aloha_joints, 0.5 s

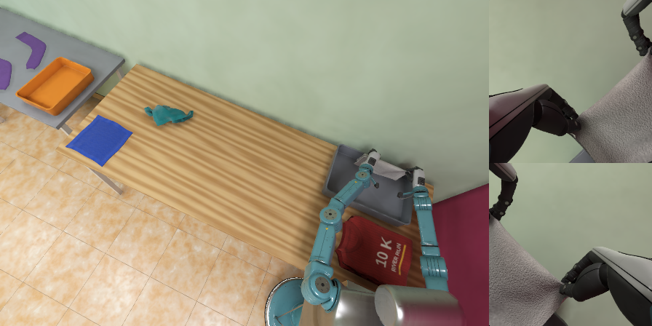R joints 83 2 -41 36 2 -22 38, 861 -110 167, 67 9 -73, 73 9 68, 0, tips 16 37 125, 21 52 126, 2 49 125. L joints 87 4 -60 34 3 -22 56, 861 100 164, 67 -8 -74, -73 9 -68, 1, tips 15 -39 125, 20 -54 127, 3 -54 127. Torso joints 210. Base. Camera -25 566 1296, 43 11 -90, 40 -91 8
[1.523, 0.068, -1.056, 0.587, 0.058, -0.381, 0.979, 0.01, 0.015, -0.039, 0.125, 0.020, -0.054, 0.127, 0.003, -0.054, 0.127, 1.441, 0.040, -0.721, 0.622, 0.033, -0.386, 0.661, 0.00, 0.016, 0.037, 0.125, 0.021, 0.052, 0.126, 0.002, 0.049, 0.125, 0.210, 0.000, 0.000, 0.000]

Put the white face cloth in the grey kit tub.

[1.494, 0.050, -1.057, 0.541, 0.073, -0.360, 0.962, 0.00, 0.019, -0.071, 0.110, 0.019, -0.031, 0.115, 0.005, -0.043, 0.120, 1.409, 0.027, -0.718, 0.586, 0.025, -0.371, 0.662, 0.00, 0.019, 0.068, 0.111, 0.019, 0.029, 0.116, 0.005, 0.040, 0.120, 0.210, 0.000, 0.000, 0.000]
